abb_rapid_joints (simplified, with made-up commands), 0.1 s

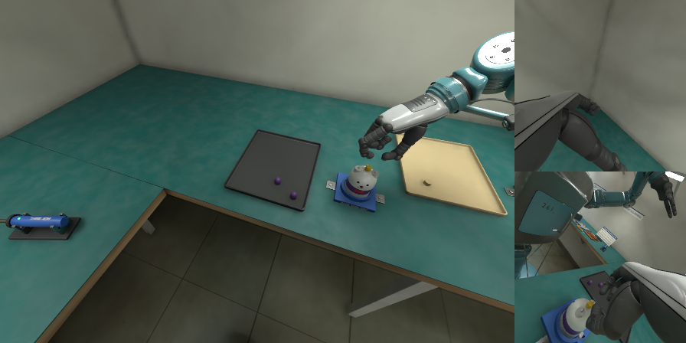R joints 104 49 -84 80 135 -82 -69, 535 -199 108, -12 19 -98, -16 97 20, 10, tips 18 29 106, 18 65 108, 6 43 74. L joints 153 42 -84 117 74 -98 144, 531 153 432, 69 -45 -56, -57 -82 -4, 96, tips 15 12 123, 21 -106 124, 4 -106 125. Torso joints 158. Base. Camera 215 8 407, 66 7 -75, 10 -99 0
T_ROB_R: MoveAbsJ [104.5,49.1,-83.5,79.9,135.4,-81.7,-69.0], v10, fine, tool0;
T_ROB_R: g_MoveTo 10.0;
T_ROB_R: Set_thumb [17.7,29.1,105.9];
T_ROB_R: Set_index [17.7,64.9,108.0];
T_ROB_R: Set_middle [6.4,43.4,74.0];
T_ROB_L: MoveAbsJ [153.0,41.8,-84.2,116.7,73.9,-97.9,143.6], v10, fine, tool0;
T_ROB_L: g_MoveTo 96.0;
T_ROB_L: Set_thumb [15.1,11.9,123.1];
T_ROB_L: Set_index [21.2,-105.7,124.2];
T_ROB_L: Set_middle [4.1,-106.2,125.3];
Set_torso [158.3];
Set_base [0.0,0.0,0.0];

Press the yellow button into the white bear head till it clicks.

T_ROB_R: MoveAbsJ [104.8,49.4,-83.3,80.1,135.3,-82.0,-68.7], v50, fine, tool0;
T_ROB_R: g_MoveTo 10.3;
T_ROB_R: Set_thumb [17.7,29.2,105.9];
T_ROB_R: Set_index [17.7,64.8,107.9];
T_ROB_R: Set_middle [6.3,43.5,73.5];
